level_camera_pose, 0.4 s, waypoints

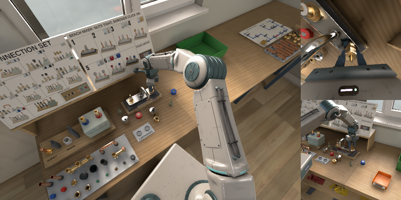R 4 715 543, -1 100 1, 6 -1 100, 33. Base. Head 41 58. Camera 798, 0 85 53, 100 0 0
R501679386499600501506499600033 B500500500 E500500

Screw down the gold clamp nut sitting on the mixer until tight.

R501679386500600500584500554000
